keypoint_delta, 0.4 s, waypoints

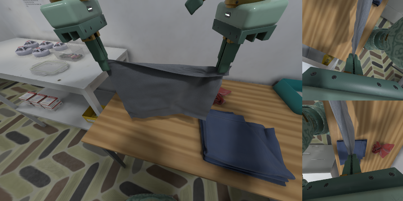R 181 129 238, 17 99 -1, 3 1 100, 3. L -120 129 248, 15 99 0, -3 0 -100, 2. Base. Head 0 47. Camera 1253, 0 73 68, 100 0 0

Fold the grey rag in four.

R486503500527494496528494505 L499500500500501505500501496 B500500500 E500499
